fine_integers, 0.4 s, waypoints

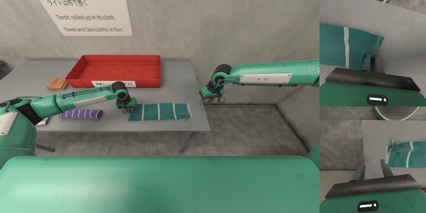R 512 -275 110, -1 1 -100, -18 98 1, 48. L 513 195 14, 1 -5 -100, -5 100 -5, 14. Base. Head 0 55. Camera 127 0 626, 57 0 -82, 0 -100 0
51156,-27500,10950,2818,-31195,-133,4783,51325,19481,1412,-746,31303,-847,1361,0,0,0,-2,9597

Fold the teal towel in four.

51185,-27500,10933,2818,-31192,-134,4783,51311,19461,1221,-763,31331,-839,960,3,-10,-2,7,9594
